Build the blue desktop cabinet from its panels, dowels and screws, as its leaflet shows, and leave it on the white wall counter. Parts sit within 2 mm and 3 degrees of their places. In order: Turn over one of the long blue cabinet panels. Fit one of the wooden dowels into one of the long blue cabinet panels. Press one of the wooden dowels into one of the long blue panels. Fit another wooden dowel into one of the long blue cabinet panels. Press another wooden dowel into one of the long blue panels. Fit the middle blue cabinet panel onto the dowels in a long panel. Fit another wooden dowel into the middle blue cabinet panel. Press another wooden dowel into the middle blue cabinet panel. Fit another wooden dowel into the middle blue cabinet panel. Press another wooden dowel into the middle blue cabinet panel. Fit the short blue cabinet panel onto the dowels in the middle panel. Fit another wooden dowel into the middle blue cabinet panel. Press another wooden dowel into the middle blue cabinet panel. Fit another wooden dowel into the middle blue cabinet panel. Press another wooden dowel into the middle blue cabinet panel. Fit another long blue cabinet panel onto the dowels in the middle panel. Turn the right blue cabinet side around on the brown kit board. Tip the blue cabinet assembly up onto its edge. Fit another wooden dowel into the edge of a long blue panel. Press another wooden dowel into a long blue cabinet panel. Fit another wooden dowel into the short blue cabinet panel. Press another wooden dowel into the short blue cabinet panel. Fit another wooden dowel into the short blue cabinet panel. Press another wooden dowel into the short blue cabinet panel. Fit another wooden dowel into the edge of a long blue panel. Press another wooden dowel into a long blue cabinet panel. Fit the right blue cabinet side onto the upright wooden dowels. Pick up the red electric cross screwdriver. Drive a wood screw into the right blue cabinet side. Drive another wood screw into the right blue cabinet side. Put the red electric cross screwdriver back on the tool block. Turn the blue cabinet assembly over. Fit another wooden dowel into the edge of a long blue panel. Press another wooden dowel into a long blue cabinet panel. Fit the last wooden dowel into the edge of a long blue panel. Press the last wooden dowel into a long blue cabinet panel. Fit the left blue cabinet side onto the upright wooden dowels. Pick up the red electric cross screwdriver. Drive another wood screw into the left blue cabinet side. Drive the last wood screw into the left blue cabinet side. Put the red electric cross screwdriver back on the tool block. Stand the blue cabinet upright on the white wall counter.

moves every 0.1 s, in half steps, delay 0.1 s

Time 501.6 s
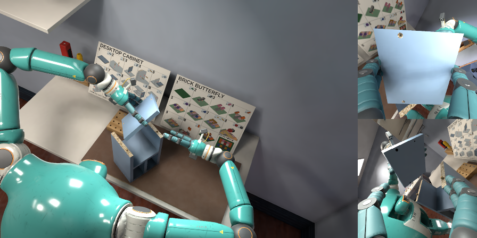C554 R523737401408500540522583551117t500432646i512566647m488566647e580725304 L494727418570570487522461410126t500577644i512424645m488424645e378680427

R524550476442500524500t500505501i500496501m500496501 L504526487501478557500e598446461
R519556481449500522500t500499499i500502500m500502500 L504528487501478557500
R511564485459500517500t500499499i500502500m500502500 L505528485501478557500
R502562492474500509500e502520507 L504534487502480553500
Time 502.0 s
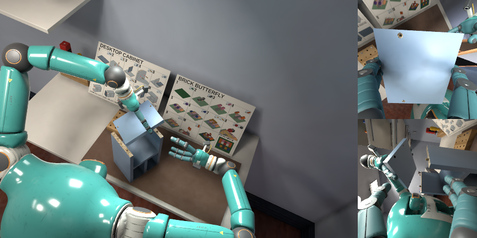C554 R528748396408500539505599512111t500435646i512564647m488563647e580725301 L494733416536593497550478416126t500577644i512424645m488424645e399668419

R494546500491500503500e502518507 L505530489503484545500
R492530504e501516509 L502536492501490532500t500451507i500536508m500537508
R495518503500500500500 L501540496501494517500
R497508501 L498534499500498506500
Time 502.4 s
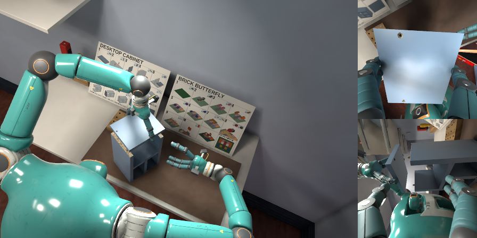C554 R528759395408500539500600500115t500434645i512565647m488565647e580730303 L494741414503600501564499423126t500577644i512424645m488424645e419669413

L500520500
L500508500
L500504500
L500502500
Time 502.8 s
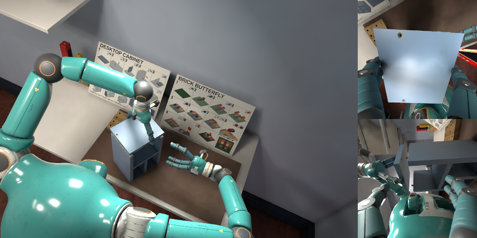C554 R528760396408500539500600500115t500433645i512565647m488565647e580731303 L494747414500600501565501424126t500577644i512424645m488424645e421670414

hold
hold
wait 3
L500496500
hold
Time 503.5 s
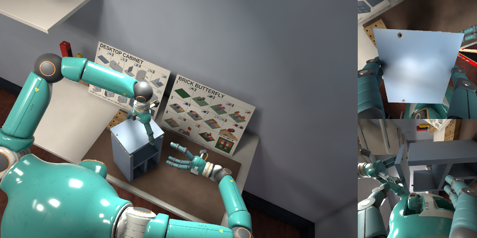C554 R528760396408500539500600500115t500433645i512565647m488565647e580731303 L494747414500600501564501424126t500577644i512424645m488424645e421671414

hold
hold
L499502502497500501500
L499504504
L498508506496500499500
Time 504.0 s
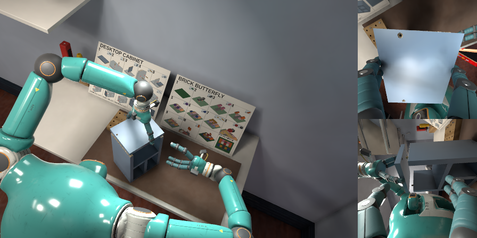C554 R528760396408500539500600500115t500433645i512565647m488565647e580731303 L494747414500600500564500424126t500577644i512424645m488424645e421671414

L498510506496498499500
L499510504
hold
L500504500
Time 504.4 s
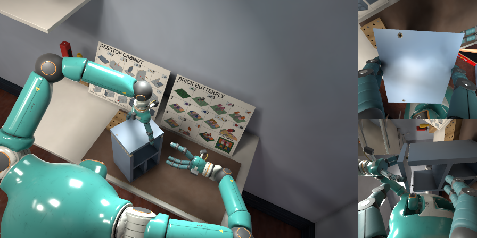C554 R528760396408500539500600500115t500433645i512565647m488565647e580731303 L494749415501600498565498424126t500577644i512424645m488424645e421672416

L500504500
L500506500
L500504500
L500504500
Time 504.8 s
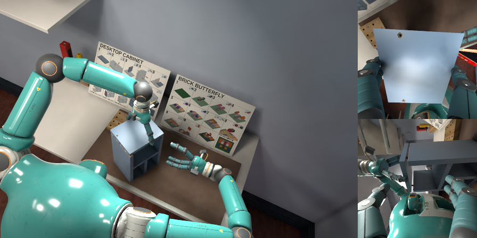C554 R528760396408500539500600500115t500433645i512565647m488565647e580731303 L494751415501600498565498424126t500577644i512424645m488424645e421673416

L500504500
hold
L497504501
Lt500449507i500535508m500536508e501496496
hold
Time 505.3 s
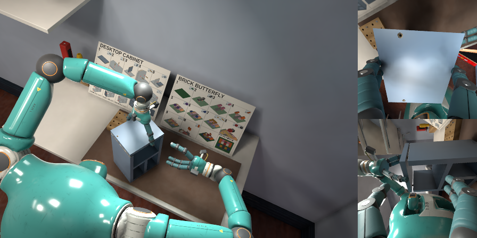C554 R528760396408500539500600500115t500433645i512565647m488565647e580731303 L494751415501600498565498424126t500577644i512424645m488424645e421673416

hold
R497490501502496492500t500505500i500497500m500497500 L498500499t500462508i500526507m500527507
R495476503507492483500t500506500i500496500m500496500 Lt500488504i500509503m500509503
R492462504510490474500i500496500m500496500 Lt500501500i500499500m500499500
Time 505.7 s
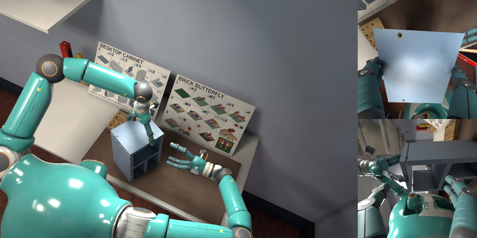C554 R528759396408502538502600500113t500435646i512565647m488565647e580730304 L494751415501600498565498424126t500577644i512424645m488424645e421673416

R492454504512488468500i500496500m500496500 L500496500t500502500i500498499m500498499
R493450502513486464500t500501500i500496500m500496500 L501478498t500502499i500497498m500497498
R493450502513484464500t500501500 L499460497498496499500t500502498i500496497m500496497
R492450504514486467500t500506501i500494501m500494501 L496458499496480501500t500507495i500493496m500493496
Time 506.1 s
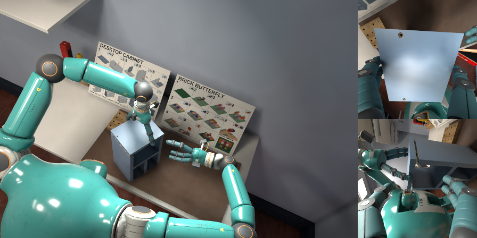C554 R526751396407520531524597510103t500440646i512560647m488559647e580723305 L494749415500600498565499424126t500580643i512422644m488422644e421672415

R492452504514486467500t500501500i500499500m500499500 L496468501491460501500t500506496i500495497m500495497
R491450503513486466500t500506501i500495500m500495500 L496480501487448502500t500503498
R491450503513486466500t500498499i500502499m500502499 L496492501484442503500t500490506i500505503m500505503e494494498
R491450503513484466500 L494498500484440503500t500484506i500512506m500512506e492492498
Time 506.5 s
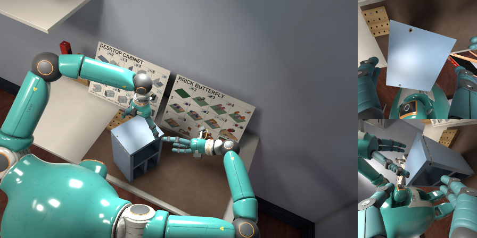C554 R524740396412541524546586524096t500443646i512556647m488556647e580717307 L493742414501600492582495444126t500586639i512416641m488416641e419670414

R491452503513484464500 L494498498486442504500t500486505m500512505
R486460504514486467500 L494498498486442504500t500491501i500511503m500511503
R480468504514486467500 L494498500486440504500t500499500i500510501m500510501
R473484506513486466500 L492498500486440504500t500501500i500513500m500513500
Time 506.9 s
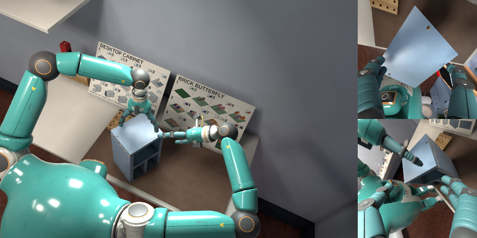C554 R522731397423560520563568538099t500441645i512558646m488558646e579713313 L492741414504598482599493486125t500570645i512428646m488428646e417669414

R465500506513486466500e501494523 L494498498485440502500t500500501i500511500m500507500e478486495
R460512507513484466500e496484534 L494498500485440502500t500493500i500505500m500505500
R458516508513484464500e493484542 L492498498486442504500t500489500i500502500m500503500
R458516508515486465500e492490546 L492496498486442504500t500494501i500504501m500505501
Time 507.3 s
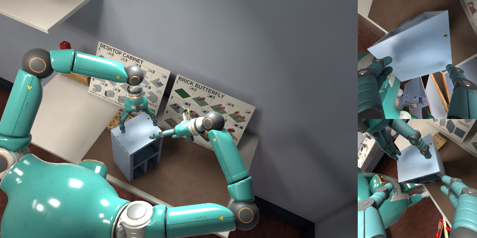C554 R516731398439577519573546551100t500441645i512558646m488558646e579710321 L491741414512596475595496532112t500569646i512441646m488439646e413666414

R456518507514486467500e492492548 L494500498487444502500t500486503i500515501m500515501
R456518507513486466500 L494514498489456503500t500498500i500501500m500501500
R456516507513486466500 L496522499493470502500t500499499i500499500m500499500
R458520506514486467500 L498526499496484501500t500503498i500493499m500493499
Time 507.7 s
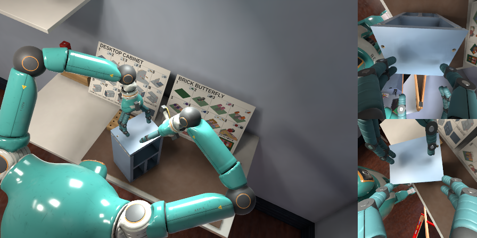C554 R505735400461589523575516564100t500441645i512558646m488558646e575706335 L490742413521594472573504569093t500557647i512448647m488447647e408664412

R461526505513486471500 L500524500
R474530504508490480500 L500514500
R487530502504496489500 L500506500m500499500
R497526501 Li500499500
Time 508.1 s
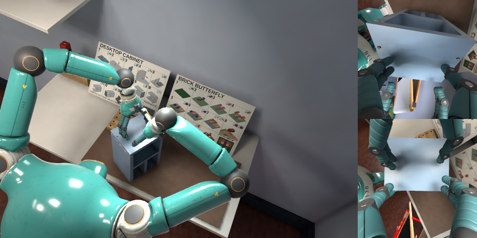C554 R499740401476593527570498571100t500441645i512558646m488558646e573705343 L489746413523593472569504572099t500559646i512443646m488442646e408664413

R500518500
R500508500
hold
hold
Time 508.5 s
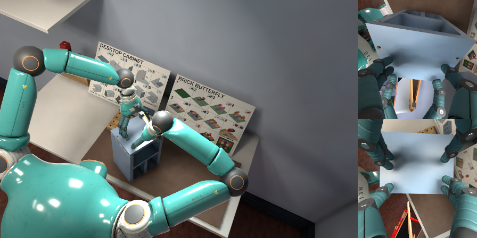C554 R499744401477593528570496571100t500441645i512558646m488558646e573707344 L490746413523593473569504572100t500559646i512442646m488442647e408664413

R502504501 L500506500
R502506501 L500510500
R500508500 L500512500
R500510500 L500514500
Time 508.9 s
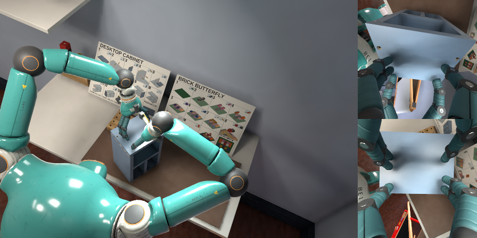C554 R499745401477593528570496571100t500441645i512558646m488558646e573707344 L490746413524593473569503572100t500559646i512442646m488442647e408664413

R500510500t500500501 L500516500t500501500i500499501
R500512500 L500516500
R500514500 L500518500
R500516500 L500520500
